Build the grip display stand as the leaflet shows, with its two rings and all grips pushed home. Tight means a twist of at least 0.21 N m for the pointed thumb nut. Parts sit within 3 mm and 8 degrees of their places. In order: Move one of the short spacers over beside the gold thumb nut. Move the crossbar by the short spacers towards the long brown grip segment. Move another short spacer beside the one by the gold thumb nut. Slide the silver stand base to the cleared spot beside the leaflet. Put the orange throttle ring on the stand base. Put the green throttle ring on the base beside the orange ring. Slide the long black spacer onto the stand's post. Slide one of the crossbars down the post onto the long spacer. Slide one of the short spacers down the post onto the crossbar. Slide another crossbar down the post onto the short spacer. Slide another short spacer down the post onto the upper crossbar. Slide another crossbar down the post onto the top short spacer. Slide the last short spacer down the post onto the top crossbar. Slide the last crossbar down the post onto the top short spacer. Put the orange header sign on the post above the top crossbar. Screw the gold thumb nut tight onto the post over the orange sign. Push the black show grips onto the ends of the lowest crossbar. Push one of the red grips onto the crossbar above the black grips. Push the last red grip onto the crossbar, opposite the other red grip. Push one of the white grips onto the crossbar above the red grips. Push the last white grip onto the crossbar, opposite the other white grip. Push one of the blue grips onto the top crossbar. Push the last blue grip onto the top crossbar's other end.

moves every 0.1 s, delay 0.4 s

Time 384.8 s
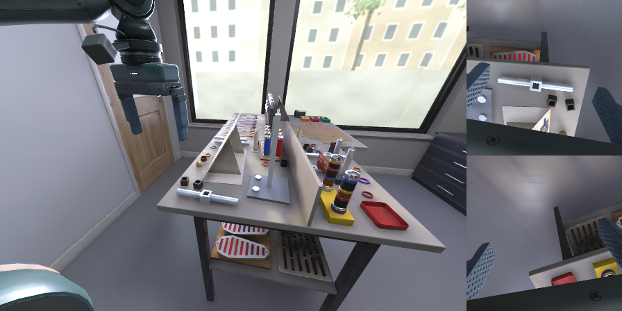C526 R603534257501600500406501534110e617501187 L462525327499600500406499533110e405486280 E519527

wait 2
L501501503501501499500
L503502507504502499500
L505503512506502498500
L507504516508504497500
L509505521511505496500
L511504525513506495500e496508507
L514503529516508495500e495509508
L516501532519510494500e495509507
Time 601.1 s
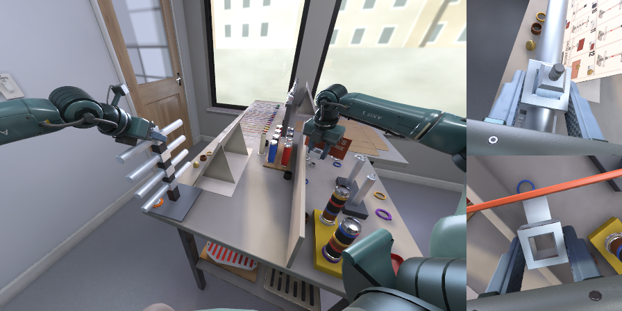C533 R578575368516598514567500426040e613531300 L441556361523566571595500469040e389520258 E477534

R450482484500467501500
R450482484500467501500e482483513
R450483484500467501500
R449484484500467501500
R449486485500468501500
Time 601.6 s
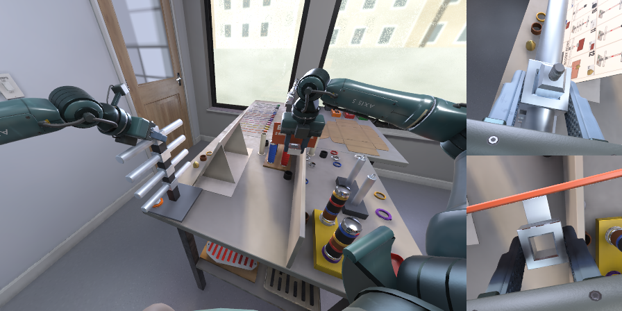C533 R550565359504598521598500481040e608526305 L441556361523566571595500469040e389520258 E477534

R449488488500468501500
R450492491500469500500
R460496495500475500500e472490512
R472498497500483501500
R486498499500492501500
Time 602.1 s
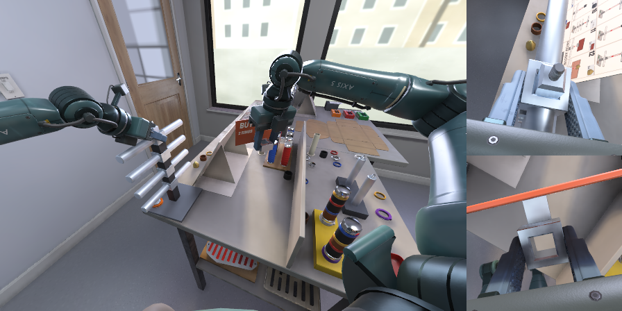C533 R522556351491598519591500542040e595518313 L441556361523566571595500469040e389520258 E477534

hold
hold
hold
hold
L500499500500500500514
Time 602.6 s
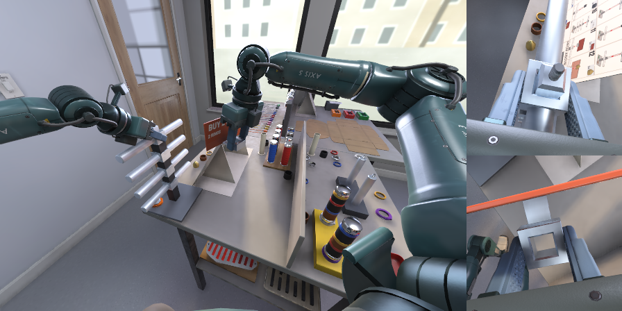C533 R504553348485598514567500575040e583514319 L441555361523566571595500469040e389520258 E477534

hold
hold
L500499498
L498493491
L495484484
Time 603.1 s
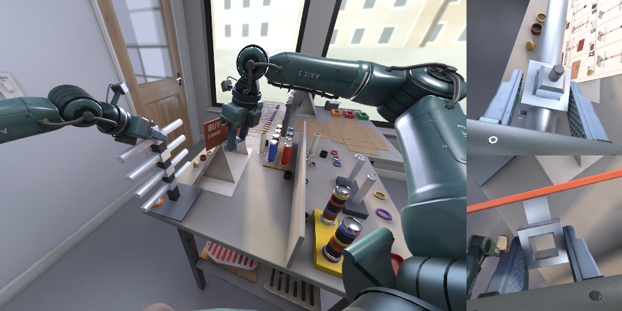C533 R504553348485598514567500574040e583514319 L441555361523566571595500469050e389520257 E477534

L493474480
L490469479
L476475479e486492475
L460486479e481500469
L450500479e479511468
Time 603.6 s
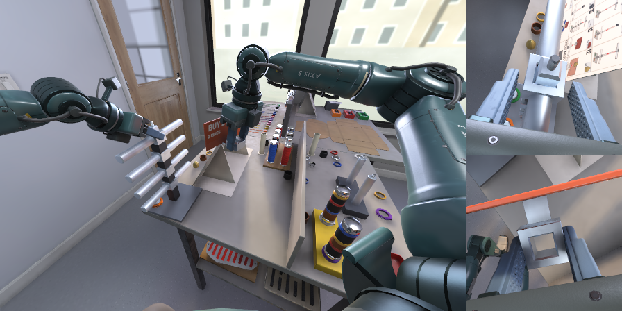C533 R504553348485598514567500574040e583514319 L439550357523566571595500469054e387519255 E477534

L448513478e479518466
L448519478e481520465
L448520478e484520465
L450519479e488517468
L453518480e491516471
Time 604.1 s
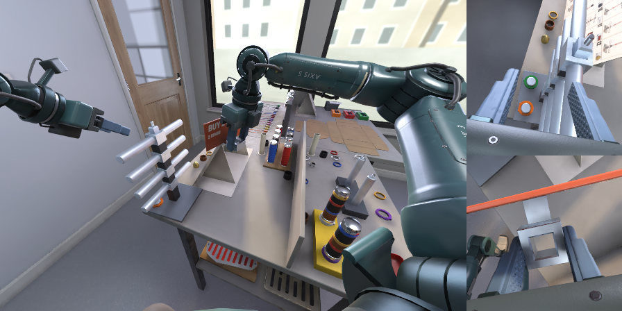C533 R504554348485598514567500574040e583514319 L420543345523566571595500469054e379518240 E477534

L464514485e495510481
L477509490
L489504495500500500500
hold
hold
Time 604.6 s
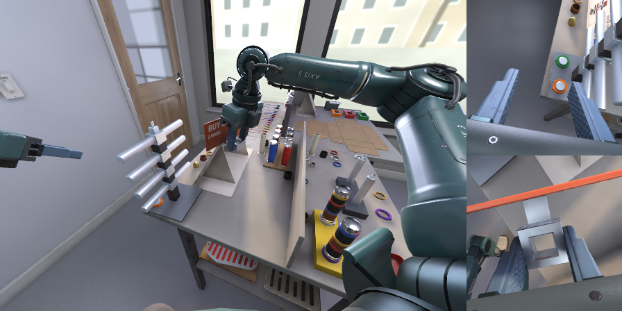C533 R504554348485598514567500574040e583514319 L393553333523566571595500469054e370528222 E477534

hold
R500498500 L500498500
R500492500e501493500 L500493500e500493501
R500484500e501484500 L500485500e500484501
R500478500e501479500 L500478500e500479501
R500474500e500477500 L500473500e500477501
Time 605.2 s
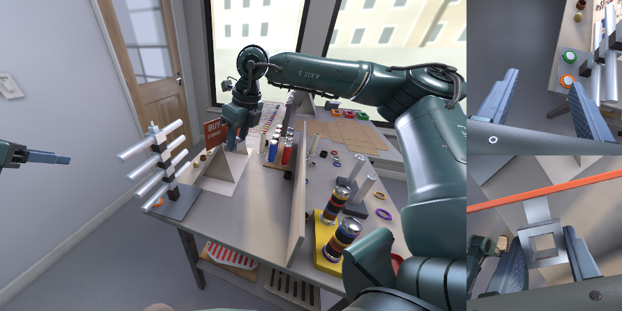C533 R504553348485598514567500574040e583514319 L389554332523566571595500469054e370529218 E477534

R500473500e500477499 L500473500e500477501
R500479499e500480499 L500479500e500479500
R500483499e501482500 L500483500e500482500
R500480500e501480500 L500481500e500481500
R500479501e500479500 L500480500e500479500
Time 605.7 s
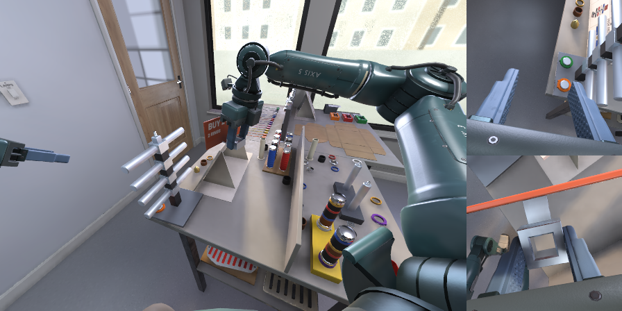C533 R504552348485598514567500574040e582515319 L389553332523566571595500469054e370531219 E477534

R500480500e500480500 L500480500e500479500
R500484500e501482500 L500484500e500481500
R500491500e501487500 L500492500e500487499
hold
L500500500
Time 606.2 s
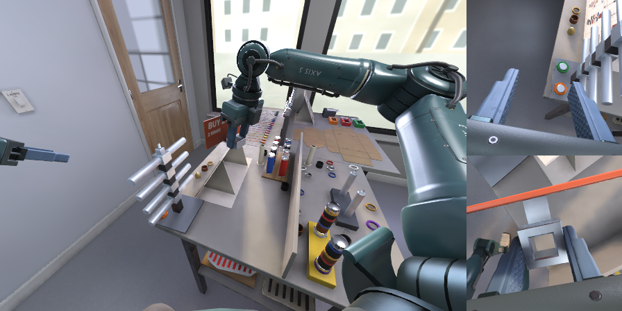C533 R504552348485598514567500574040e582514319 L389553332523566571595500469054e370530219 E477534

hold
hold
hold
B501501500
B503503500
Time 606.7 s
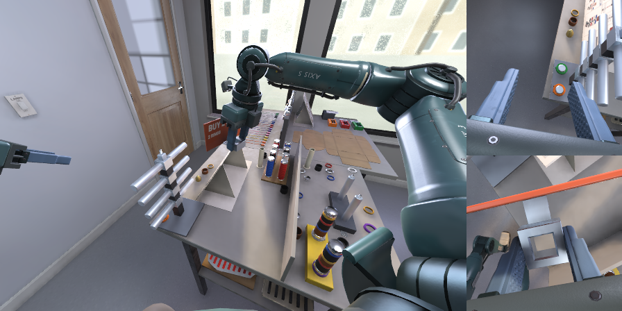C533 R504554348485598514567500574040e583514319 L389555332523567571595500469054e370529218 E477534

B506507500
B510510500
B513513500
B516517500
B519520500
B522523500
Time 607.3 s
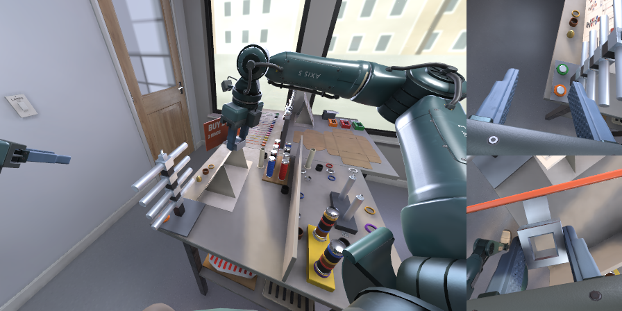C533 R504553348485598514567500574040e582514319 L389554332523566571595500469054e369529218 E477534

B524525500
B527528500
B529530500
B531532500
B533533500
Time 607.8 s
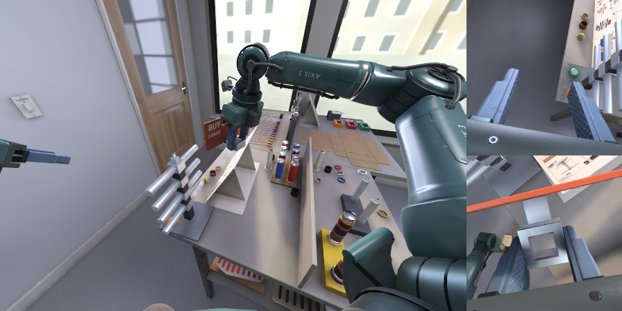C533 R504553348485598514567500574040e583514319 L389554332523566571595500469054e370529219 E477534

B534535500
B535537500
B536538500
B537538500
B537538500
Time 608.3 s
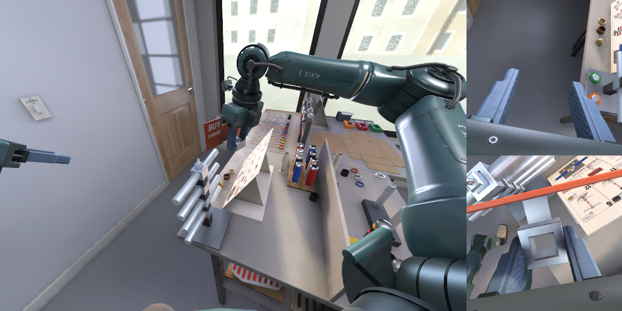C533 R504553348485598514567500574040e583514319 L389554332523566571595500469054e370529219 E477534

B537539500
B537539500
B537538500
B536536500
B534535500
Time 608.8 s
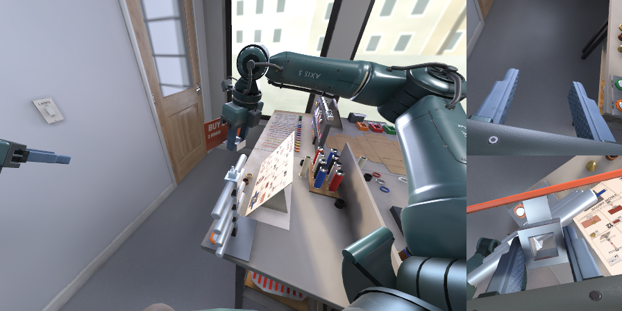C533 R504553348485598514567500574040e583513319 L389554332523566571595500469054e370529218 E477534

B533534500
B532533500
B530531500
B527529500
B525526500
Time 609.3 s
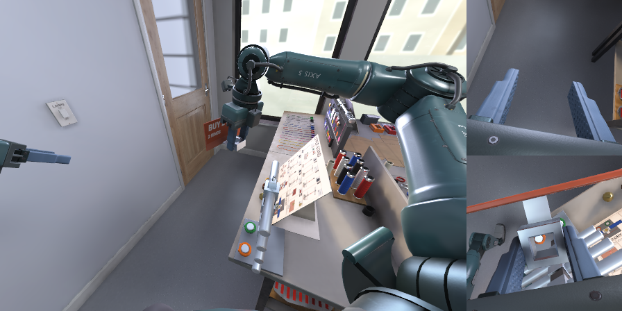C533 R504553348485598514567500574040e583513319 L389554332523567571595500469054e370529218 E477534

B523524500
B520521500
B517518500
B515515500
B512512500
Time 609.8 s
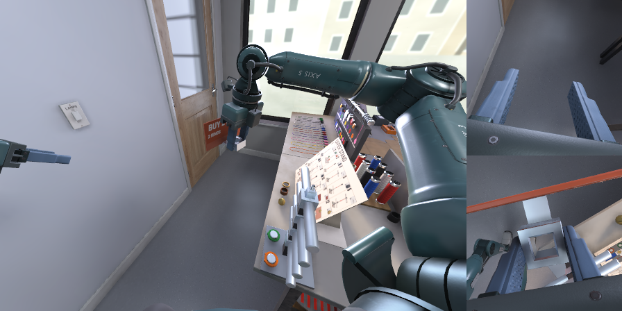C533 R504553348485598514567500574040e583513319 L389554332523566571595500469054e370529218 E477534

B508508500
B504505500
R501499499
hold
hold
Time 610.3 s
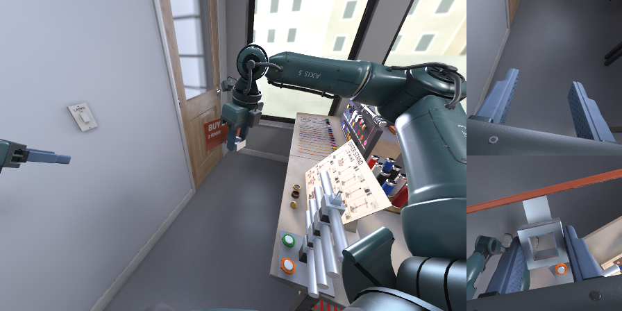C533 R504553348485598514567500574040e583513319 L389554332523566571595500469054e370529218 E477534

hold
hold
hold
B502501496
B506504490
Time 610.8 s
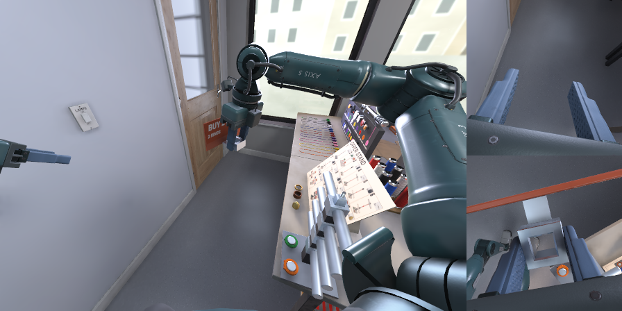C533 R504553348485598514567500574040e583513319 L389554332523566571595500469054e370529218 E477534

B510506483
B514509476
B518511469
B522513463
B526514457
B530516452
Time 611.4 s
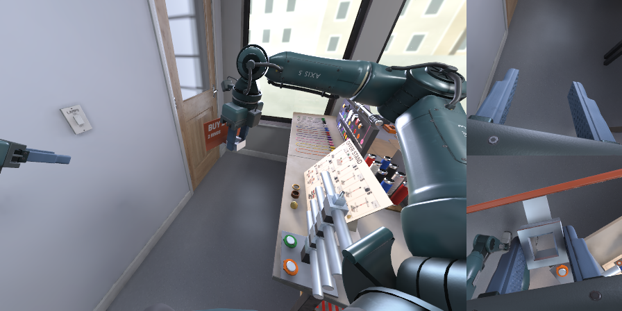C533 R504553348485598514567500574040e582513319 L389554332523566571595500469054e370529217 E477534

B533518446
B535520441
B538521436
B541522432
B543523428
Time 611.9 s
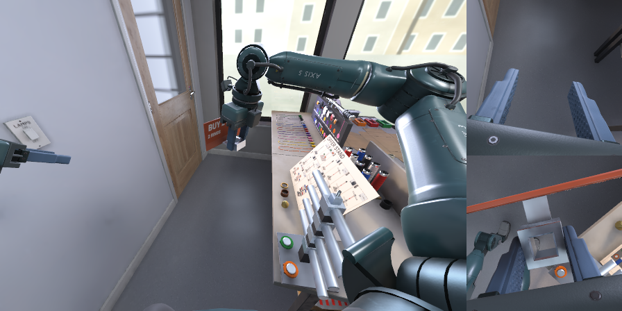C533 R504553348485598514567500574040e582513320 L389554332523566571595500469054e371529215 E477534

B545525425
B547525423
B549526421
B550526419
B550526417
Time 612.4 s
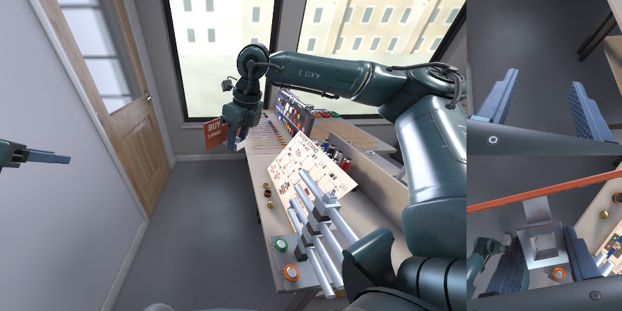C533 R504553348485598514567500574040e582513320 L389554332523566571595500469054e372529213 E477534

B550526416
B550526416
B550526418
B550527419
B549526420
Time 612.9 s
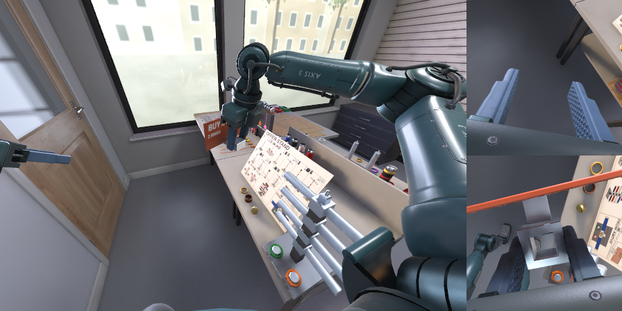C533 R504553348485598514567500574040e582513320 L389554332523566571595500469054e373529212 E477534

B547525421
B546524424
B543523429
B541522432
B538521436
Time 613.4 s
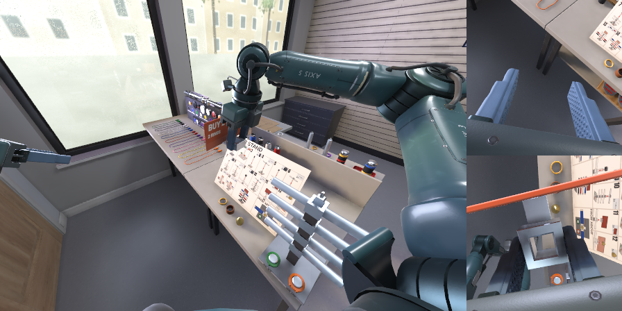C533 R504553348485598514567500574040e582514320 L389554332523566571595500469054e372529213 E477534

B536520441
B533518446
B529517451
B525515457
B522513463
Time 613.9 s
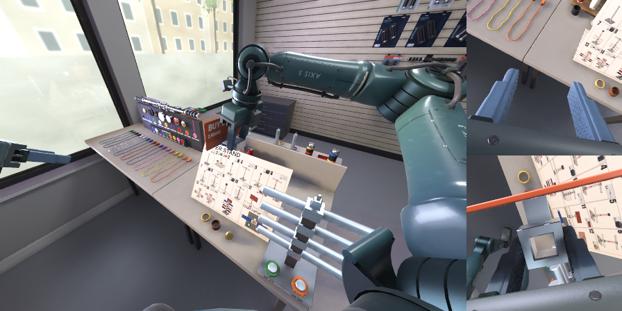C533 R504553348485598514567500574040e582513320 L389554332523567571595500469054e372529214 E477534

B518510469
B514508475
B510506483
B506504489
B503502496
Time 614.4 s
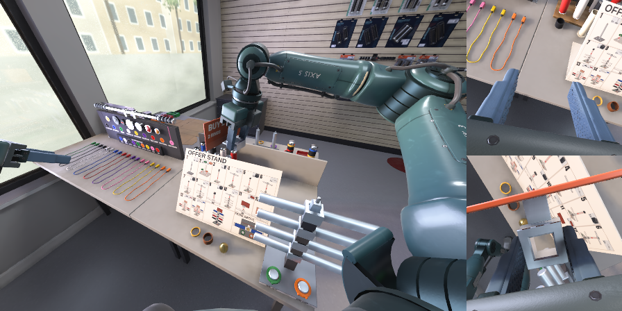C533 R504553348485598514567500574040e583513319 L389554332523567571595500469054e371529216 E477534

hold
hold
hold
hold
hold
